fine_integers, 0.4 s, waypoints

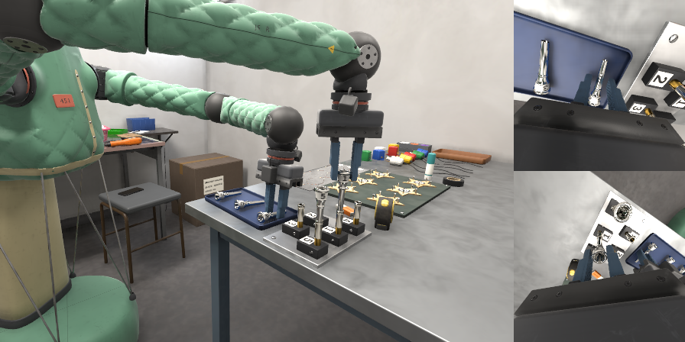R 1009 -364 953, 1 0 -100, -100 -6 -1, 26. L 870 -257 821, -6 -9 -99, 78 -62 0, 28. Camera 926 -948 1106, -14 96 -26, 99 15 2
100896,-36426,95326,-22800,21506,-89,2563,87007,-25665,82107,27819,13421,-1450,2816

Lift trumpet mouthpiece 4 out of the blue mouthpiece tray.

100885,-36449,93200,-22796,21501,-99,0,86937,-25614,81882,27815,13423,-1443,15
